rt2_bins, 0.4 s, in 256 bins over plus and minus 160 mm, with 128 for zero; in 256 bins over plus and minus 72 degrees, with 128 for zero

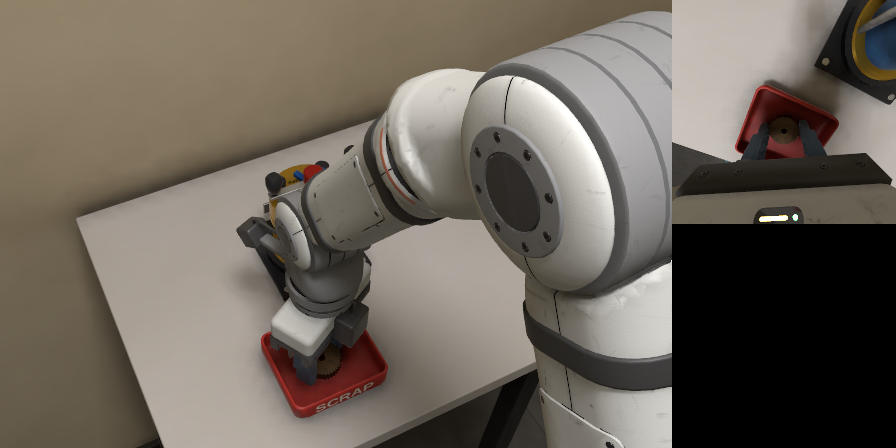R 479 24 17, 0 0 -100, 51 -86 0, 42. Camera 92 220 763, 56 -30 -77, -44 -90 3

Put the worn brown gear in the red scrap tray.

0 128 128 129 128 128 128 122
